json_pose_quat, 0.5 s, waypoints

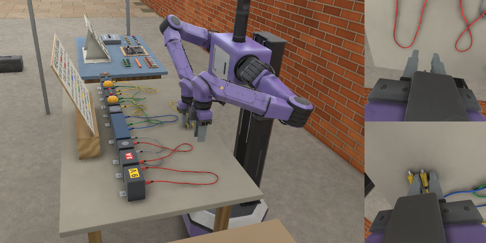R 305 75 813, 0 0 -100, 100 3 0, 20. L 357 410 947, 1 0 -100, 4 -100 0, 30. Base. Camera 722 1394 1569, -25 -84 -47, -96 26 5
{"right": {"position": [0.305, 0.075, 0.813], "rotation": [0.002, -0.697, -0.717, -0.002], "gripper": 0.020}, "left": {"position": [0.357, 0.410, 0.947], "rotation": [0.001, -1.000, -0.020, -0.003], "gripper": 0.030}, "base": [0.000, 0.000, 0.000]}

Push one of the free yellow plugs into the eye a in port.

{"right": {"position": [0.305, 0.072, 0.813], "rotation": [0.001, -0.697, -0.717, -0.001], "gripper": 0.000}}
